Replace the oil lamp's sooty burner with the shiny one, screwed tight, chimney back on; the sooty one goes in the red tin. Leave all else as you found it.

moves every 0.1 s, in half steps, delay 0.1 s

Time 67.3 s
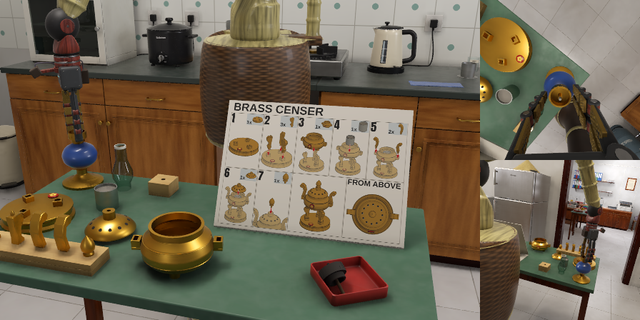C521 R392598572500600500460500592058e443444610

hold
R502498501
Re491506488
hold
hold
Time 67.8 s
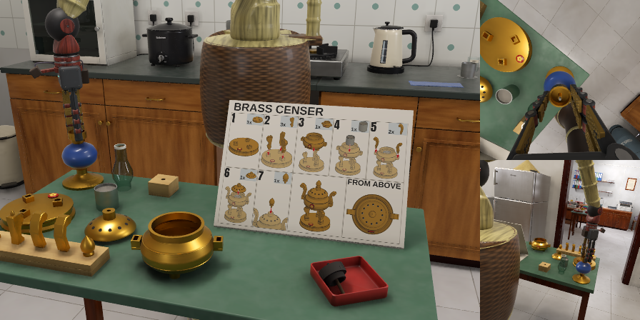C521 R392598572500600500460500592046e443444610

R501498503499508502500
R501498503499548502500
R502498501499590502500
R502498501500610500500
R502498501500614500500
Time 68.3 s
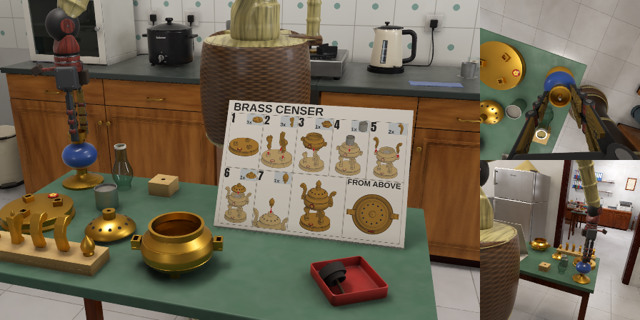C521 R392598572500600500512500599046e443444610

R501498503500616500500
R501498503502616501500
R501498503502614501500
R502498501502614501500
R502498501502616501500
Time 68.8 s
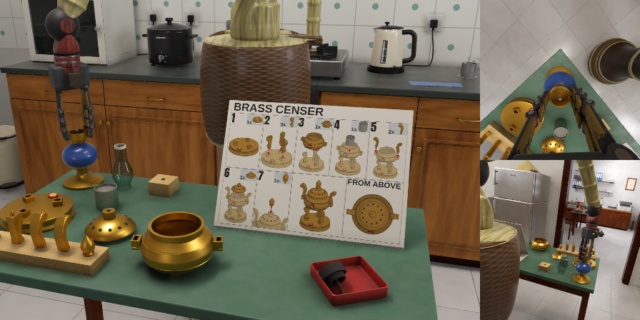C521 R392598572500600500587500549046e443444610

R502500501502616501500
R501500503500616500500
R503500504500616500500
R503500504500616500500
R504500502500614500500
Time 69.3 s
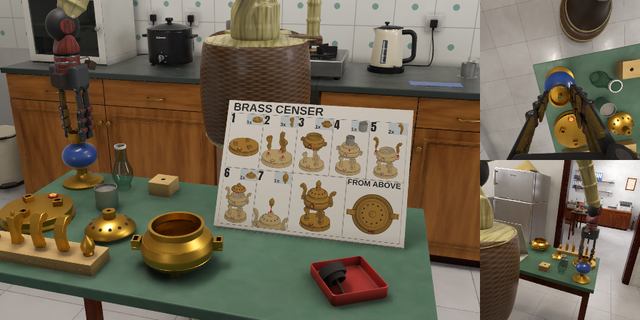C521 R392598572500600500580500440046e443444610

R504500502502614501500
R504500502502616501500
R504500502502616501500
R504500502502616501500
R502500501502616501500
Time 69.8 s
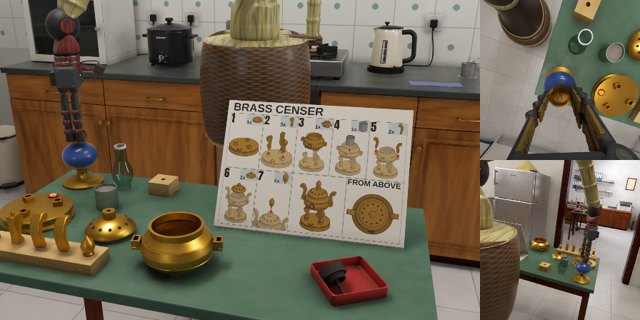C521 R392598572500600499489499401046e443445610

R502500501502616501500
R502500501502614501500
R502500501503614499500
R502500501501616498500
R504500502500616500500
